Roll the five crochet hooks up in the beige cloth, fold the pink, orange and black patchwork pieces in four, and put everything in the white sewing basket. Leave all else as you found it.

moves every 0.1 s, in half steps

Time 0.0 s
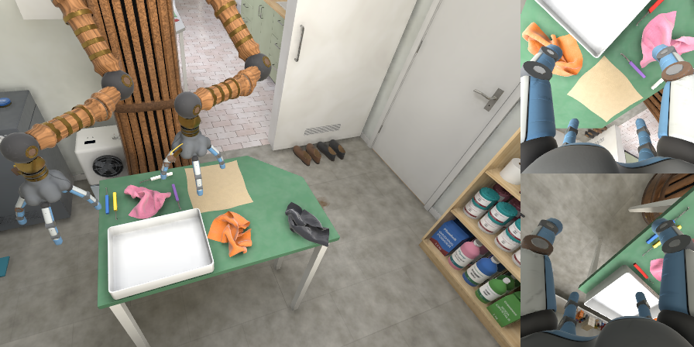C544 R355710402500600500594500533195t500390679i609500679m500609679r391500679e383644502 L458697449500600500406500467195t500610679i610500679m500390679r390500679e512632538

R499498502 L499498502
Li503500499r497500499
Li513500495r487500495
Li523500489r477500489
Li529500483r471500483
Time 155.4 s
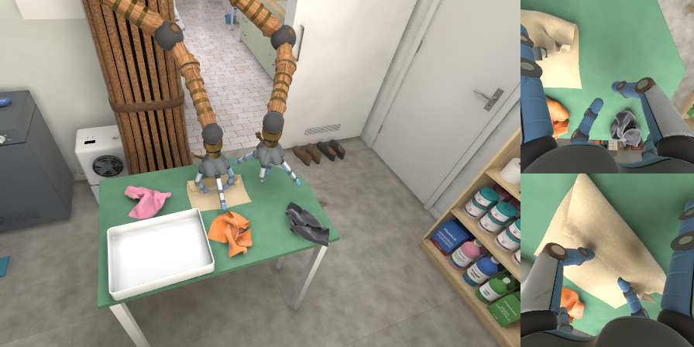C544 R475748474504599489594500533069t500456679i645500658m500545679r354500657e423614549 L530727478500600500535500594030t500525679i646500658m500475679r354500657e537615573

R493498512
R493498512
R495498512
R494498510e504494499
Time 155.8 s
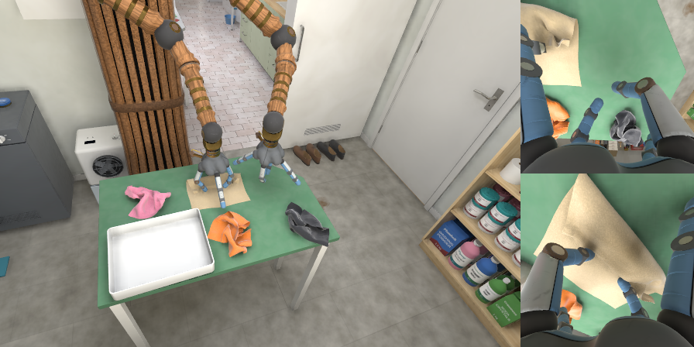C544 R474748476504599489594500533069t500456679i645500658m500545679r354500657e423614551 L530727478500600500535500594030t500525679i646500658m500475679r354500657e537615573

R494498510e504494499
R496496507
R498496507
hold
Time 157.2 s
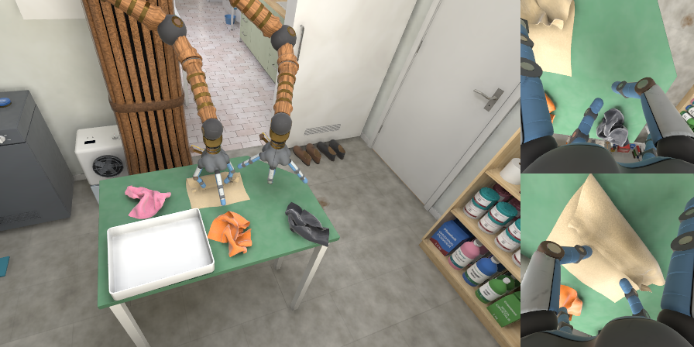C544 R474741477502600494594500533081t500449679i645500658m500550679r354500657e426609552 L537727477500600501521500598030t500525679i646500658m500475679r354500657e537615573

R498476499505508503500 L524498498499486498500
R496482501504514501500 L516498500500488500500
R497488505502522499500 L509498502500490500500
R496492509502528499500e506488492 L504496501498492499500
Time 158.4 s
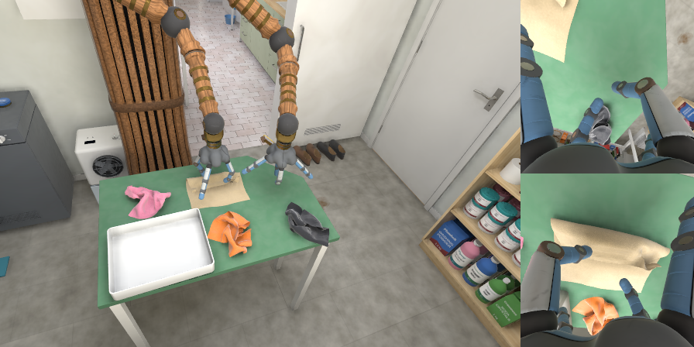C544 R474737481500600498595499470081t500449679i645500658m500550679r354500657e429603553 L542728477500600500501500600030t500525679i646500658m500475679r354500657e536617573

R495496512502534499500e507490494 L502496501499492498500
R496496509502534499500e506490492 L501498502500492500500
R496494509500532500500e505492495 L501498502500492500500
R495494512500532500500 L501496502500492500500
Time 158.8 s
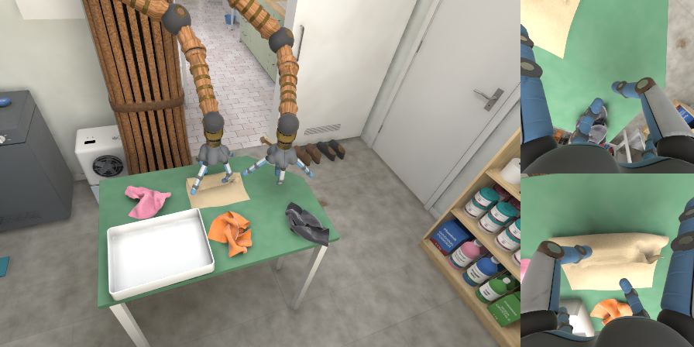C544 R473736483500600499584499446081t500449679i645500658m500550679r354500657e431600554 L543727477500600500494500600030t500525679i646500658m500475679r354500657e535617573

R497494511502532499500 L501496502500492500500
R497496511502532499500 L501498502500494500500
R496496509500534500500 L500498500500494500500
R494494510500534500500 L500498500500492500500
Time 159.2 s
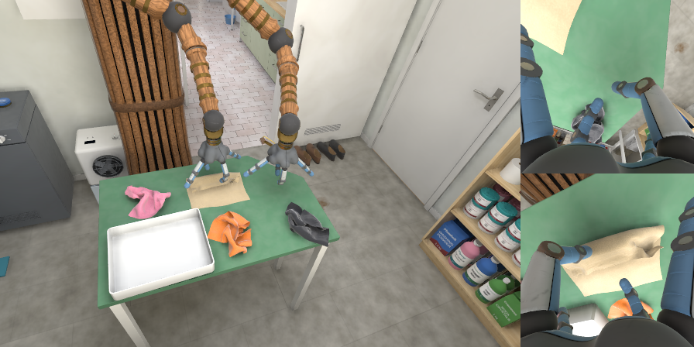C544 R473736485500600499568500426081t500449679i645500658m500550679r354500657e431599555 L544727477500600500489500599030t500525679i646500658m500475679r354500657e535618573

R495494512502532499500 L501498502499492498500
R497498511502532499500e505492495 L501498502499494498500
R496504509500530500500e504498491 L498498501500494500500
R496514507500528500500
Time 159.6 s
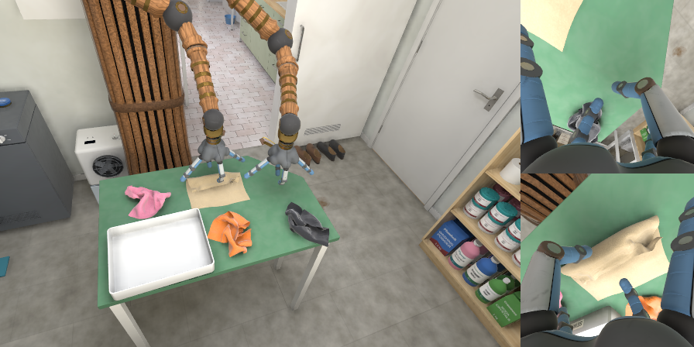C544 R472736487500600500548500412081t500449679i645500658m500550679r354500657e432597555 L545727477500600500484500599030t500525679i646500658m500475679r354500657e534618574

R496524507500526500500 L498496501
R495526505500520500500
R497524505499514498500
R497520505499508498500
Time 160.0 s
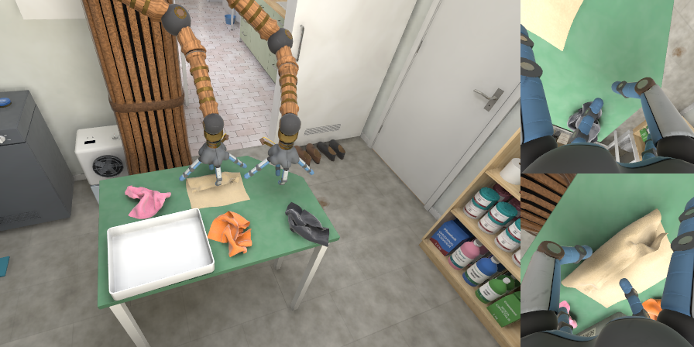C544 R472741488500600500536500407081t500449679i645500658m500550679r354500657e430600554 L545727477500600500484500599030t500525679i646500658m500475679r354500657e534618574

R497518503
R498516501
R498516501
R496516501
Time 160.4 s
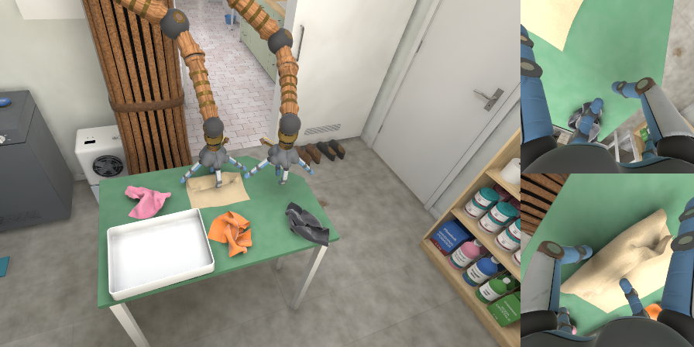C544 R472746489500600500535500406081t500449679i645500658m500550679r354500657e429604552 L545727477500600500484500599030t500525679i646500658m500475679r354500657e534618574

R496514501
R498508501
R498504501
hold
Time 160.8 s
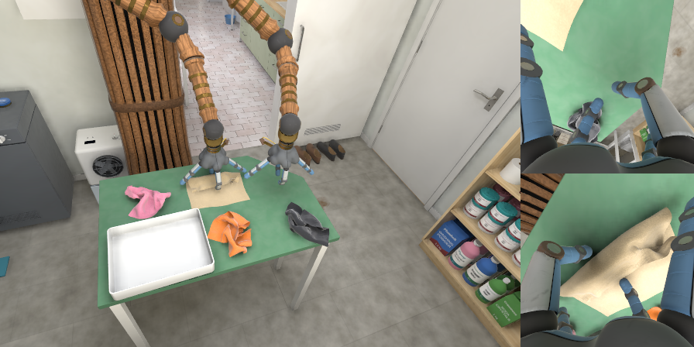C544 R472748488500600500535500406081t500449679i645500658m500550679r354500657e428606550 L545727477500600500484500599030t500525679i646500658m500475679r354500657e534618574

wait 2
R497498503t500505500m500494500
Rt500511500m500488500
Rt500512500m500488500
Rt500512500m500487500
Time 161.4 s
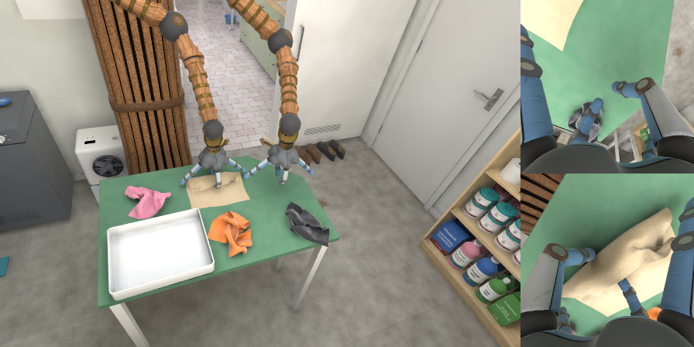C544 R472748489500600500535500406063t500459679i645500658m500542679r354500657e428606551 L545727477500600500484500599030t500525679i646500658m500475679r354500657e534618574

Rt500512500m500487500
Rt500504499i500500499m500493498r501500501
Rt500511496i497500502m500484493r504500503
Rt500518492i494500505m500474488r508500507
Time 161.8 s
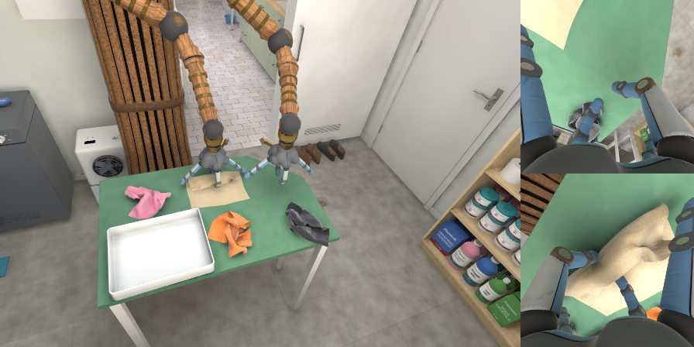C544 R472748489500600500535500406052t500464680i643500660m500536680r354500658e428606551 L545727477500600500484500599030t500525679i646500658m500475679r354500657e534618574

R497500503t500519492i493500506m500473488
Ri494500505r508500506
R495500505i495500504r508500506
R495500505i495500503m500476489r508500506
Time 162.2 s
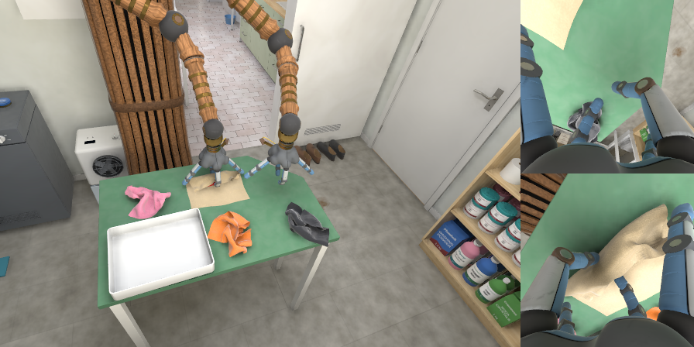C544 R472748489500600500535500406046t500467679i633500669m500533679r365500666e428605551 L545727477500600500484500599030t500525679i646500658m500475679r354500657e534618573

R495500505i497500502r508500505e502500493
R495500505i498500501r507500505
R495500505i496500503r504500502
R495502505r504500502
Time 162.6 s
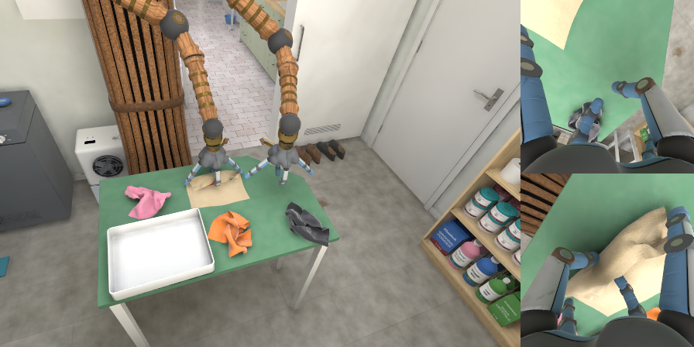C544 R472748490500600500535500406046t500467679i629500671m500533679r372500672e428605552 L545727477500600500484500599030t500525679i646500658m500475679r354500657e534618573

R495502505i497500502r501500500
R495502505i501500499r504500502
R495502505r505500503
R495502505
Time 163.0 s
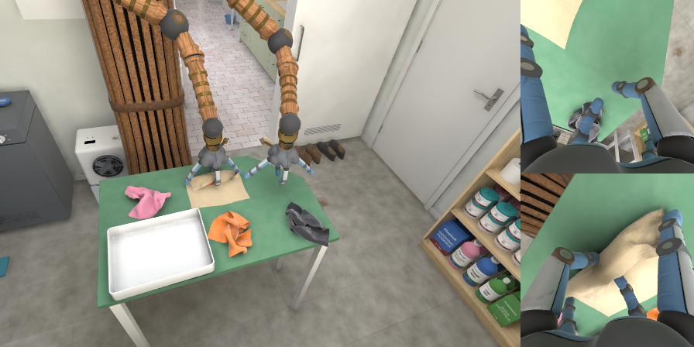C544 R472748490500600500535500406046t500467679i625500674m500533679r375500673e428605553 L545727477500600500484500599030t500525679i646500658m500475679r354500657e534618573

R494502508
hold
R495502505
R495502505
